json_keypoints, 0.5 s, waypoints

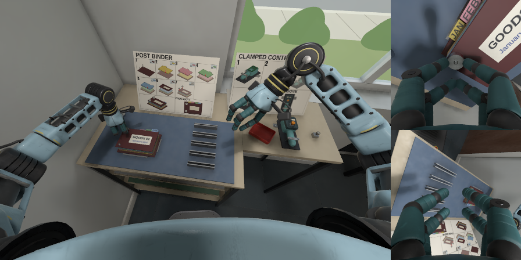R 390 -145 275, -19 54 -82, -27 78 57, 19, tips 19 -18 131, 19 18 131, -19 18 131, -19 -18 131. L 519 332 67, -3 8 -100, -92 -38 0, 19, tips 18 18 130, 19 -18 131, -19 -5 127, -19 7 127. Base. Camera 124 -2 650, 54 -3 -84, -5 -100 0
{"right": {"points": [412.4, -209.6, 373.7, 395.4, -160.6, 263.8, 384.6, -129.9, 286.2], "thumb": [18.6, -18.0, 131.1], "index": [18.6, 17.7, 131.3], "middle": [-18.6, 17.8, 130.7], "ring": [-18.6, -18.3, 130.8]}, "left": {"points": [522.8, 322.2, 186.3, 500.9, 324.2, 66.8, 536.8, 339.2, 66.8], "thumb": [18.4, 17.6, 130.3], "index": [18.6, -17.6, 131.0], "middle": [-18.6, -5.4, 126.6], "ring": [-18.6, 6.6, 126.8]}, "base": [0.0, 0.0, 0.000]}

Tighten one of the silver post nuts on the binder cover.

{"right": {"points": [412.4, -209.8, 373.6, 395.4, -160.8, 263.7, 384.6, -130.2, 286.0], "thumb": [18.6, -17.9, 131.1], "index": [18.6, 17.6, 131.4], "middle": [-18.6, 17.9, 130.6], "ring": [-18.6, -18.4, 130.8]}, "left": {"points": [531.6, 321.2, 186.3, 529.3, 337.0, 66.8, 547.6, 320.6, 66.8], "thumb": [18.6, 5.7, 125.9], "index": [18.6, 3.3, 122.1], "middle": [-18.6, 1.5, 122.7], "ring": [-18.6, 0.1, 123.4]}, "base": [0.0, -0.2, 0.000]}
